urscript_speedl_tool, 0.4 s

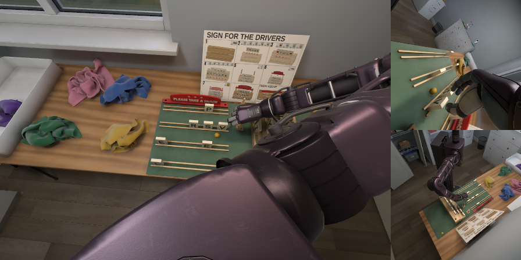R 156 525 289, -23 93 27, -96 -17 -24, 25, tips 13 20 104, 20 58 105, 5 58 105, -8 34 55, -18 33 50. Base. Head -32 64. Camera 654, 0 90 44, 100 0 0

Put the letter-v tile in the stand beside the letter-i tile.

speedl(in_tool([-0.014, 0.180, 0.077, -0.80, 0.00, -0.79]), a=5)
rq_move(176)
set_thumb([0.000, 0.000, 0.000])
set_index([0.000, 0.000, 0.000])
set_middle([0.000, 0.000, 0.000])
set_ring([0.000, 0.000, 0.000])
set_little([0.000, 0.000, 0.000])
set_base([0.000, 0.000, 0.000])
set_head([0.00, 0.00])
